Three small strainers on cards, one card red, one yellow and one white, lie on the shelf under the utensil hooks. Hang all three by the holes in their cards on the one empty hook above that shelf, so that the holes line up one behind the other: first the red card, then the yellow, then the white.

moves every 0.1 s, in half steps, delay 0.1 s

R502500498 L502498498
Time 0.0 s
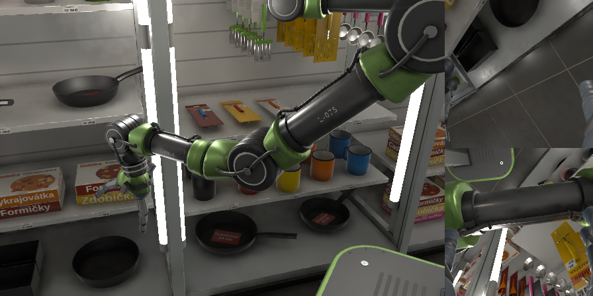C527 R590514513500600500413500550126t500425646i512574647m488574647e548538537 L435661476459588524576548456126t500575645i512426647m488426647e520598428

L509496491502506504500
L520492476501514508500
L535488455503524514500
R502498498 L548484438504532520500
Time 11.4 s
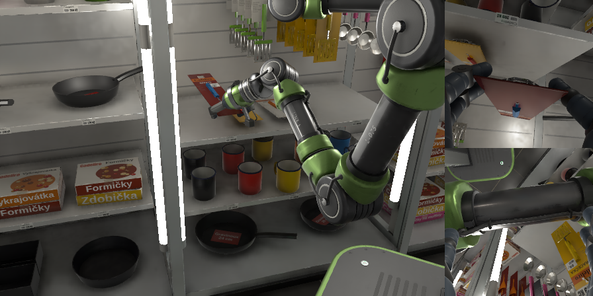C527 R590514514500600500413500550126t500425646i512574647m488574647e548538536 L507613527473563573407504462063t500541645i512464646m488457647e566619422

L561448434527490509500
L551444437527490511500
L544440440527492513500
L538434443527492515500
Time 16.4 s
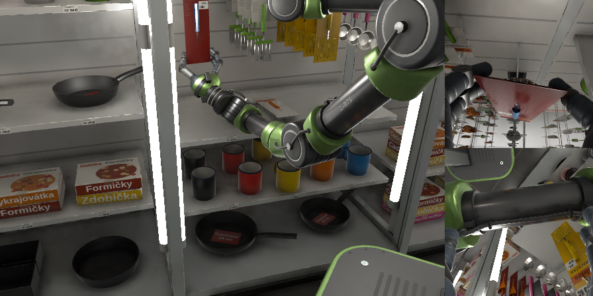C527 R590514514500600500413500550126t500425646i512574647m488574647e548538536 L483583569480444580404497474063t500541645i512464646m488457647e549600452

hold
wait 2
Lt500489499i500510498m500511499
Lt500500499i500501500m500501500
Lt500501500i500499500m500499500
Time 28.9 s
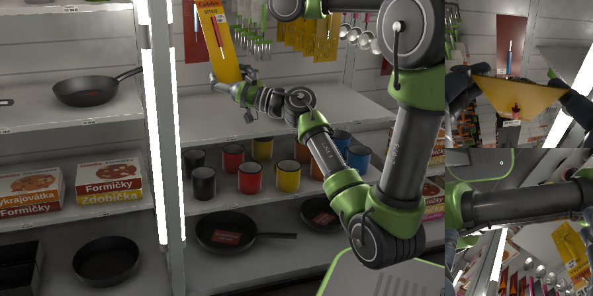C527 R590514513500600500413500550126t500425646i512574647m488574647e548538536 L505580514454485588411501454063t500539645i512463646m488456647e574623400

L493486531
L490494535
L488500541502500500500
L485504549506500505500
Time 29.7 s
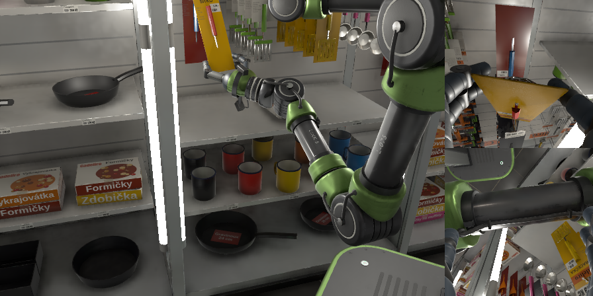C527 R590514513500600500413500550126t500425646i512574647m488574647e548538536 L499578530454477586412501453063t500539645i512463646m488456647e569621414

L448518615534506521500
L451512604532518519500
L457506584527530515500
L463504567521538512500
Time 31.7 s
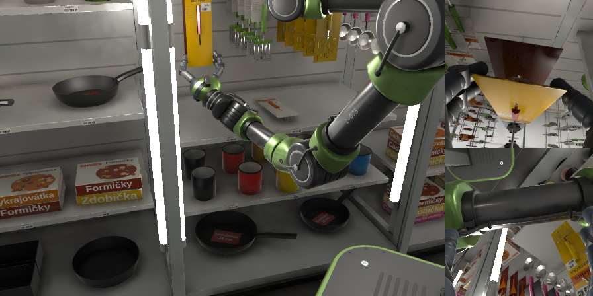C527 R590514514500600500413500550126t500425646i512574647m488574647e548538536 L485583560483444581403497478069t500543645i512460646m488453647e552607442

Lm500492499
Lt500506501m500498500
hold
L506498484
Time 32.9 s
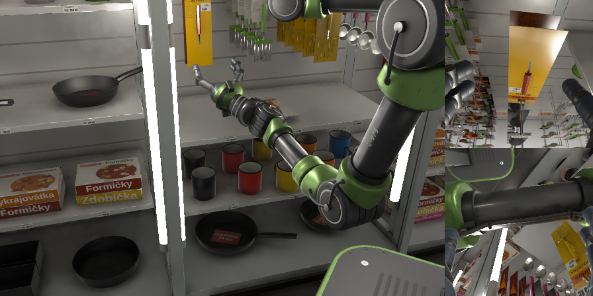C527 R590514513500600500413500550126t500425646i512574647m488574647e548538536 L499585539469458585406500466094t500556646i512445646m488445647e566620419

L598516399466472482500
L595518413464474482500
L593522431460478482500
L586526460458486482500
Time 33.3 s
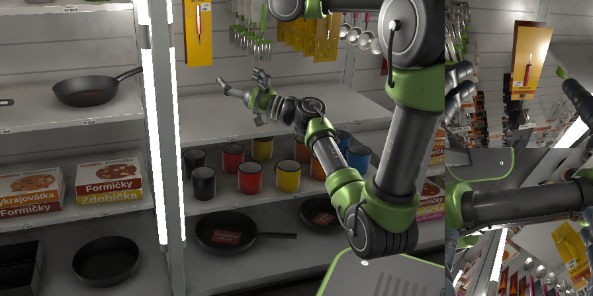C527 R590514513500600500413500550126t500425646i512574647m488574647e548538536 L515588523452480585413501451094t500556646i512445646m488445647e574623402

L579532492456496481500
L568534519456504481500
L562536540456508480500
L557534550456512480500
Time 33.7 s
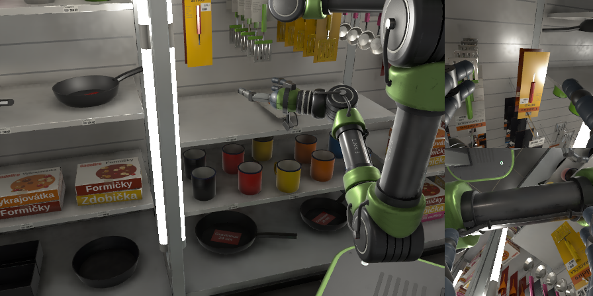C527 R590514513500600500413500550126t500425646i512574647m488574647e548539536 L529594519447507585415498447094t500556646i512445646m488445647e576623401

L557536554456514480500
L555536554456514480500
L555536556456514480500
L555536556458514480500
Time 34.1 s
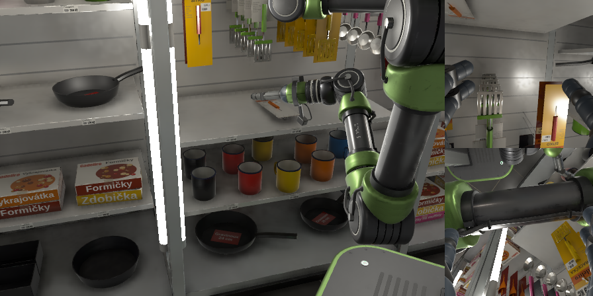C527 R590514514500600500413500550126t500425646i512574647m488574647e548539536 L538601528455534583411495454094t500556646i512445646m488445647e576621413

L555536556458514480500
L553536556458514480500
L553536556456514480500
L553536556456514480500
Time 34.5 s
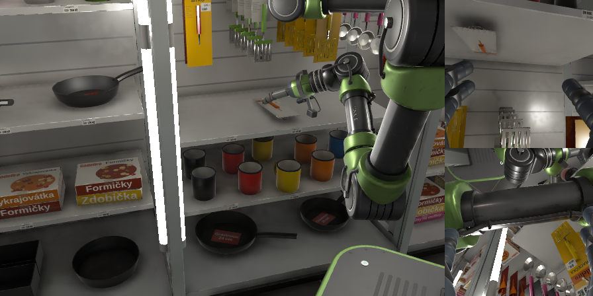C527 R590514514500600500413500550126t500425646i512574647m488574647e548538536 L548608537467558574408496462094t500556646i512445646m488445647e578618427

L553536556458514480500
L549532549462512482500
L540526542467510485500
L529518529477508490500
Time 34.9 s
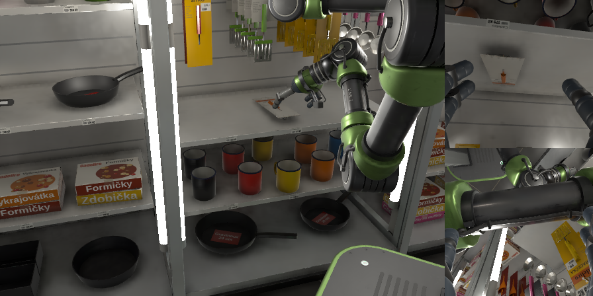C527 R590514514500600500413500550126t500425646i512574647m488574647e548538536 L557615547480578559405498470094t500556646i512445646m488445647e579611442

hold
hold
hold
L500498498500500500500
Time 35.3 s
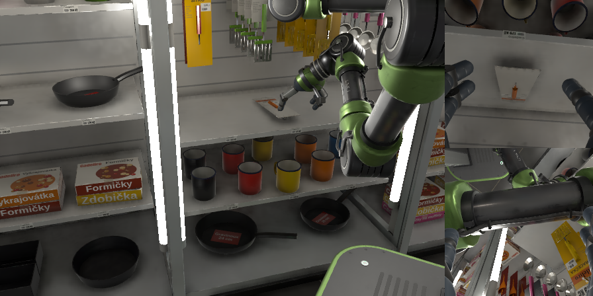C527 R590514514500600500413500550126t500425646i512574647m488574647e548538536 L560617550486585551404500474094t500556646i512445646m488445647e580607448

hold
L500500502
L494508520498500498500
L490518541
L484530561496500498500
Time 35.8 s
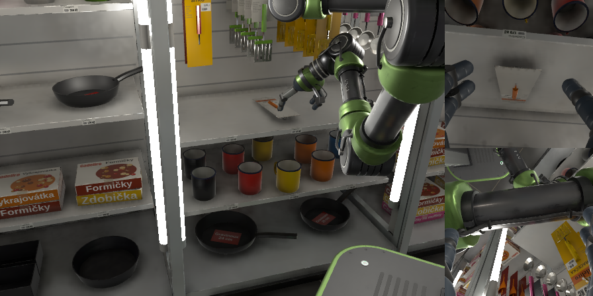C527 R590514514500600500413500550126t500425646i512574647m488574647e548538536 L560618552486585551404500474094t500556646i512445646m488445647e580606449

L483536567496500498500
L484538559496500500500
L487536547
L491536533
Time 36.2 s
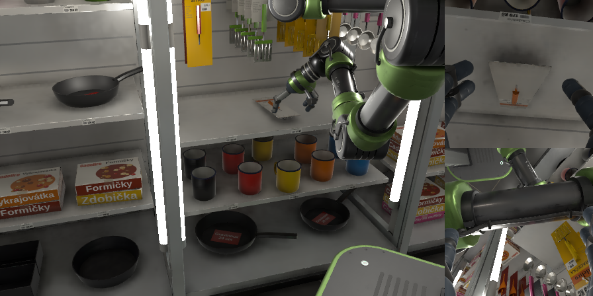C527 R590514514500600500413500550126t500425646i512574647m488574647e548538536 L557624563487587548404500474094t500556646i512445646m488445647e578601457

L493536527
L494538521
L494536520
L497524512
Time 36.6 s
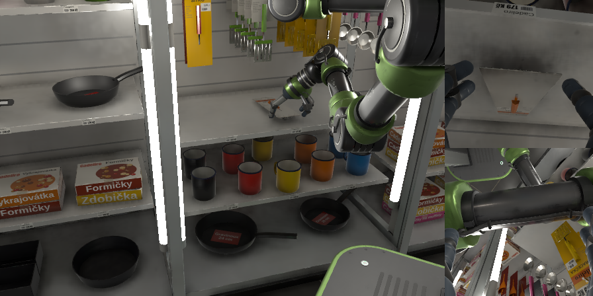C527 R590514514500600500413500550126t500425646i512574647m488574647e548538536 L556631568487587548404500474094t500556646i512445646m488445647e578598460

hold
L500502500
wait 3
Lt500496500i500506500m500504500
hold
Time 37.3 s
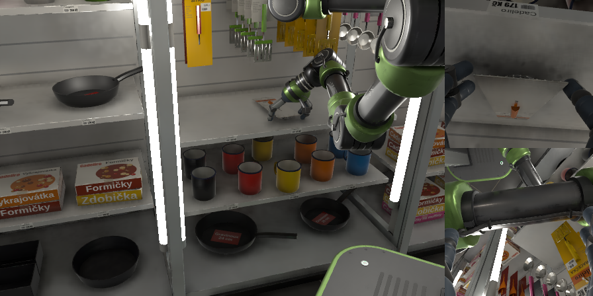C527 R590514514500600500413500550126t500425646i512574647m488574647e548538536 L555633569487587548403500474094t500556646i512445646m488445647e578597461

Lt500496500m500504500
Lt500496500i500506501m500504500
Lt500496500m500504500
Lt500496500i500505500m500505500
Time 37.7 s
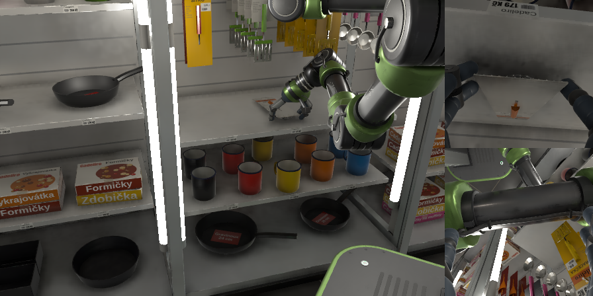C527 R590514514500600500413500550126t500425646i512574647m488574647e548538536 L555633569487587548403500474084t500551646i512451646m488450647e578597461

Lt500496500i500504500m500505500
Lt500496500i500505500m500505500
Lt500496500i500505500m500505500
L500500498500500500500t500501500m500500499
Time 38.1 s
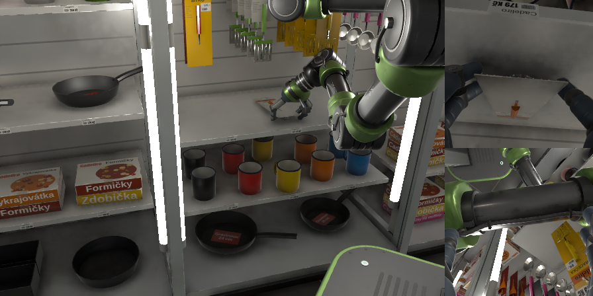C527 R590514514500600500413500550126t500425646i512574647m488574647e548538536 L555633569487587548403500474074t500546646i512455647m488455647e578597461

Li500505500
Li500505500
Lm500500501
Li500505500m500500501
Li500505500
Li500505500
Li500505500
Li500505500
Li500505500
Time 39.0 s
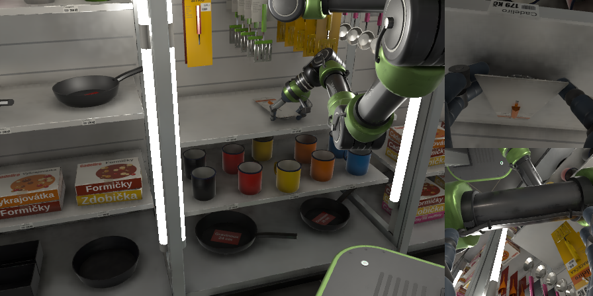C527 R590514514500600500413500550126t500425646i512574647m488574647e548538536 L555633569487587548404501474073t500548646i512462647m488454647e578597461

Li500505500
Li500501500
Lt500491499i500506499m500506499
Lt500482498i500513498m500513499
Lt500477497i500518497m500518498
L501490492t500481497i500517497m500517498
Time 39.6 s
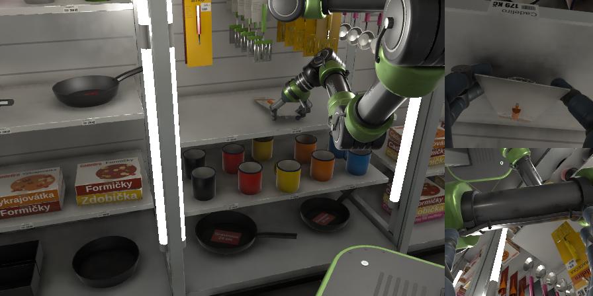C527 R590514514500600500413500550126t500425646i512574647m488574647e548538536 L555633569487587548404501474064t500542645i512464646m488457646e578597461

L502476480t500479496i500522496m500522497
L502464462504498500500
L500464440508498501500
L494468417514496503500
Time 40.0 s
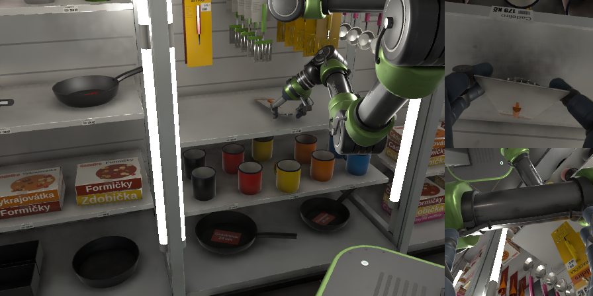C527 R590514514500600500413500550126t500425646i512574647m488574647e548538536 L555630565487586549404501473063t500542645i512465646m488458647e578599459

L490472397518494504500
L487474384520492506500
L486476378521492506500
L486478378521492506500
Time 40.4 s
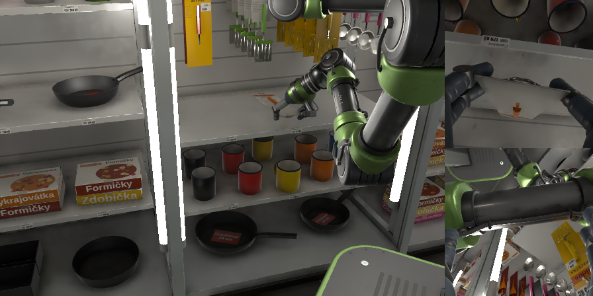C527 R590514514500600500413500550126t500425646i512574647m488574647e548538536 L554625549483581557405501470063t500542645i512465646m488458647e577610444

L486480378524492504500
L486480380524492504500
L484482382524492504500
L483480384521492506500
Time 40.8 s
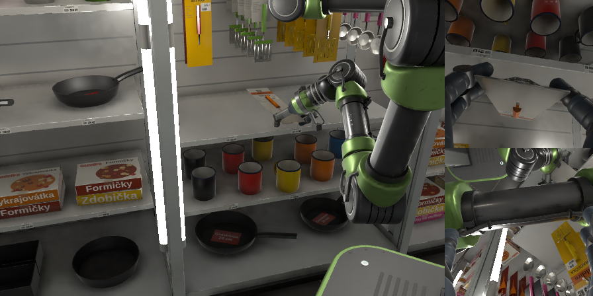C527 R590514514500600500413500550126t500425646i512574647m488574647e548538536 L551622529478572566406503466063t500542645i512465646m488458647e577619423

L483480384521492506500
L481478388523492506500
L477478393523492506500
L469474406527492509500
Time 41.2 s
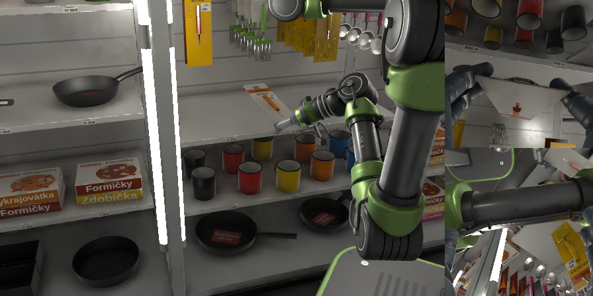C527 R590514514500600500413500550126t500425646i512574647m488574647e548538536 L548618510473562574407504463063t500542645i512465646m488458647e576623401

L459470424531492511500
L447464450535492516500
L434458479538492518500
L423452506540492522500
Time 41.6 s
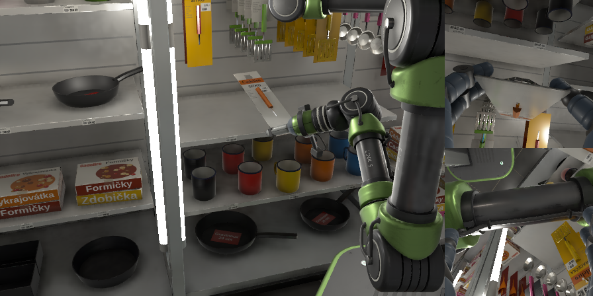C527 R590514513500600500413500550126t500425646i512574647m488574647e548539536 L541613498466546582409505459063t500542645i512465646m488458647e576622382

L415450526542494522500
L410446539542494524500
L407442547542494524500
L404438553542492524500
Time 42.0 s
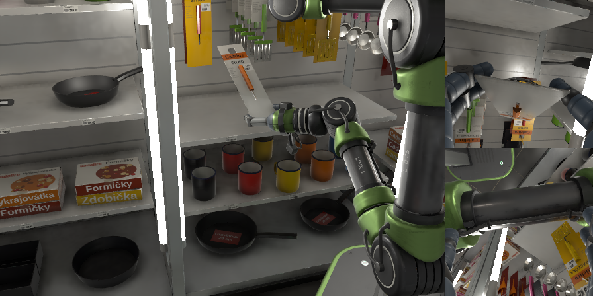C527 R590514513500600500413500550126t500425646i512574647m488574647e548539536 L526604502459521589410504457063t500542645i512465646m488458647e578621380

L404434555542492524500
L410436553538494522500
L423444545530494519500
L444458533521496512500
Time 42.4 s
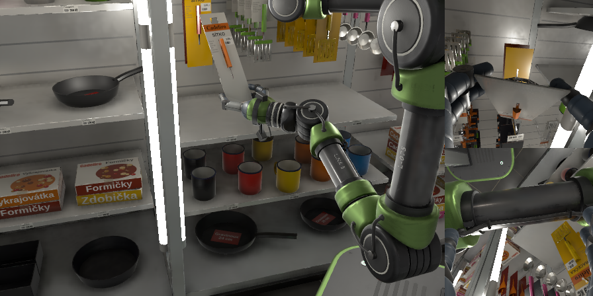C527 R590514513500600500413500550126t500425646i512574647m488574647e548538536 L510593511455494589411502455063t500542645i512465646m488458647e578623390

L470476517511498507500
L489488507
hold
hold
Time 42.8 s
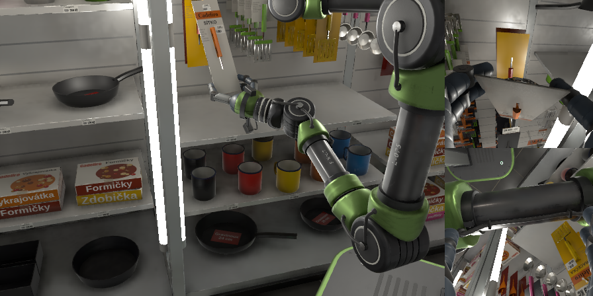C527 R590514513500600500413500550126t500425646i512574647m488574647e548538536 L505589514454486588411501454063t500542645i512465646m488458647e576623397

hold
L502476496502500500500
L504454496502500498500
L504436498
L504438504502500498500
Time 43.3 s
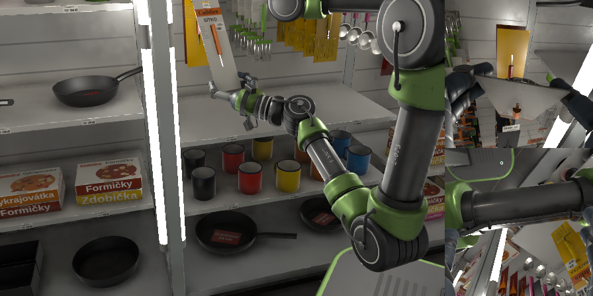C527 R590514513500600500413500550126t500425646i512574647m488574647e548538536 L505586514454486588411501454063t500542645i512465646m488458647e575623398

L501452514
L498470522
L493486529
L491494533
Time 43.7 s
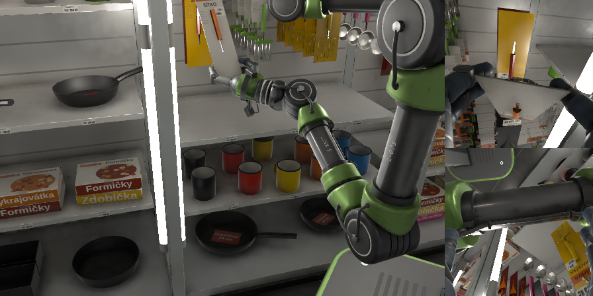C527 R590514513500600500413500550126t500425646i512574647m488574647e548538536 L505577516454486588411503454063t500542645i512465646m488458647e573623403

L488500539504500502500
L485504547508500505500
L476512560517498512500
L467520573524496517500
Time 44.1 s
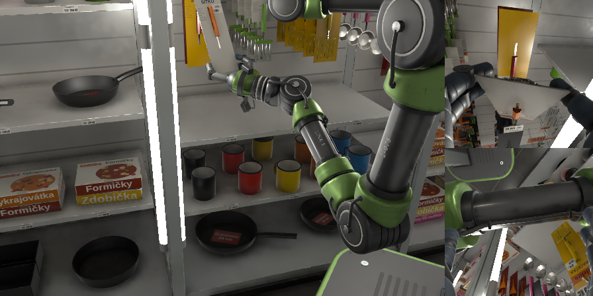C527 R590514513500600500413500550126t500425646i512574647m488574647e548538536 L503577523454484587411502454063t500542645i512465646m488458647e571622409

L457524586532494521500
L453522592536496524500
L455516584536508524500
L459510570532520519500
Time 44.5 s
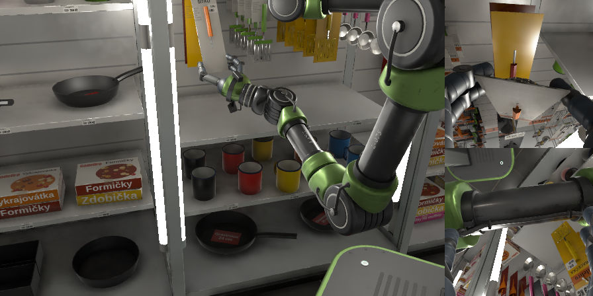C527 R590514514500600500413500550126t500425646i512574647m488574647e548538536 L496580536454465582413500451063t500542645i512465646m488458647e567619421

L467508553527532515500
L472506541519538510500
L479506530513536507500
L486506521508530503500
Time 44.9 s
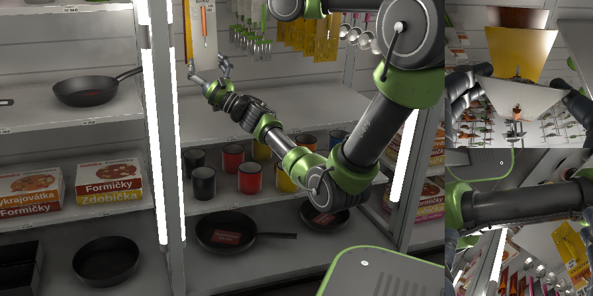C527 R590514514500600500413500550126t500425646i512574647m488574647e548538536 L490582547470447580407498464063t500542645i512465646m488458647e560615431

L493504511504520500500
hold
hold
hold
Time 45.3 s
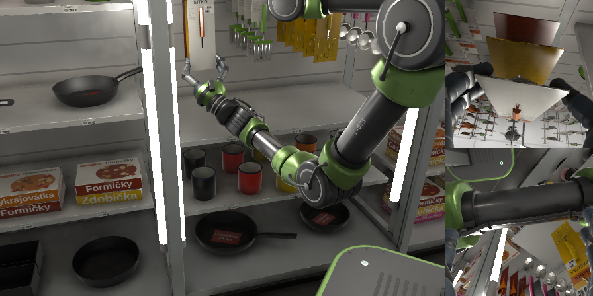C527 R590514514500600500413500550126t500425646i512574647m488574647e548538536 L488583550483444581403498478063t500542645i512465646m488458647e556613433

hold
Lt500489499i500511498m500511499
Lt500501500i500501500m500501500
Lt500501500i500499500m500498500
Lt500502500i500497500m500497500
Lt500503500i500496500m500496500
Lt500507500i500488500m500493500
Lt500512501i500482500m500488500
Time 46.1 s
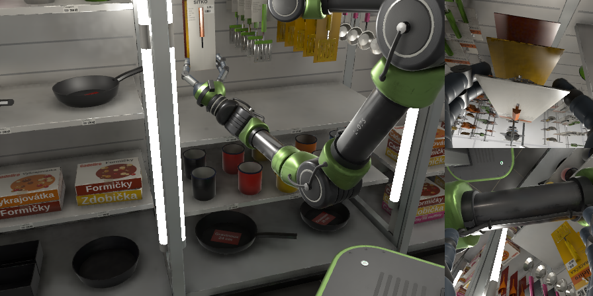C527 R590514514500600500413500550126t500425646i512574647m488574647e548538536 L488583550483444581403498478070t500545645i512462646m488455647e556613433

Lt500509501i500486500m500492500
hold
hold
L503498486
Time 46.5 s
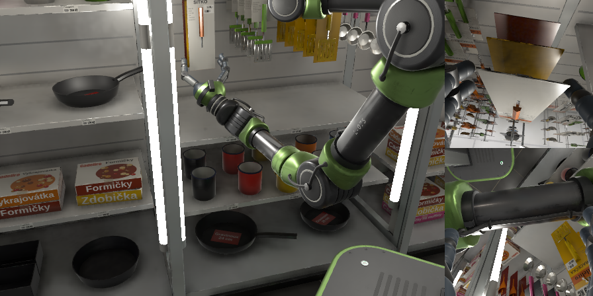C527 R590514514500600500413500550126t500425646i512574647m488574647e548538536 L488583550483444581403498478093t500556646i512446647m488445647e556613433

L510498465
L520498440498498500500
L530500425492494497500
L541500410484492494500
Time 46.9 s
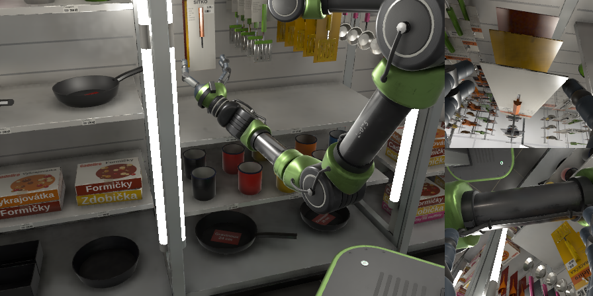C527 R590514514500600500413500550126t500425646i512574647m488574647e548538536 L489583546482445581403498478094t500556646i512446647m488445647e558615429

L550502398477488492500
L557504391473486489500
L561504390469484489500
L556504399471486489500
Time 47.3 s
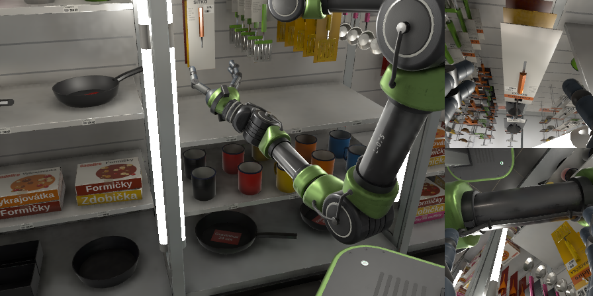C527 R590514513500600500413500550126t500425646i512574647m488574647e548538536 L497584530475455586404500472094t500556646i512446647m488445647e568621411

L549504414475488491500
L534504439482492494500
L519502466
hold
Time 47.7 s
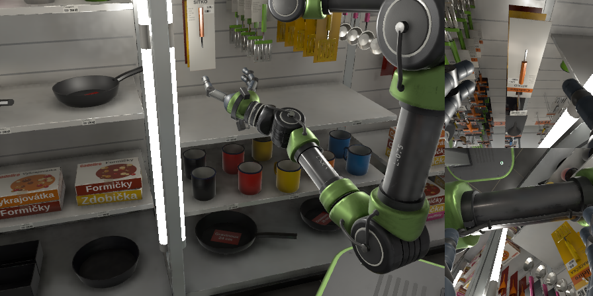C527 R590514513500600500413500550126t500425646i512574647m488574647e548538536 L505585515466471589407500465094t500556646i512446647m488445647e576623396

hold
hold
hold
hold
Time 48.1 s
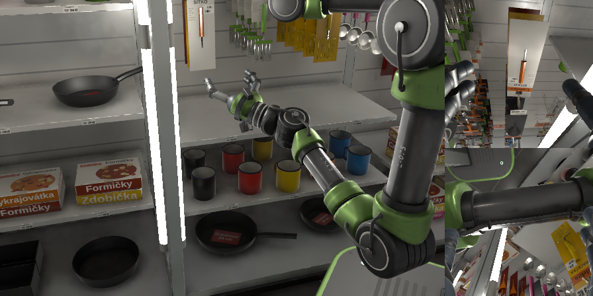C527 R590514513500600500413500550126t500425646i512574647m488574647e548539536 L506585513465472590407500464094t500556646i512446647m488445647e577623394

hold
hold
hold
hold
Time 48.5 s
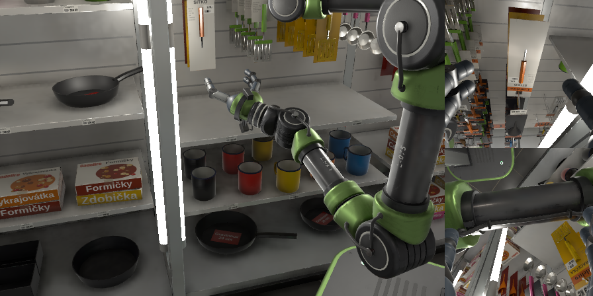C527 R590514513500600500413500550126t500425646i512574647m488574647e548538536 L506585513465472590407500464094t500556646i512446647m488445647e577623394

hold
hold
hold
hold
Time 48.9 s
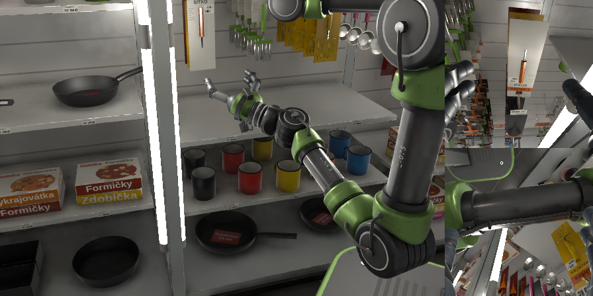C527 R590514513500600500413500550126t500425646i512574647m488574647e548538536 L506585513465472590407500464094t500556646i512446647m488445647e577623394

done
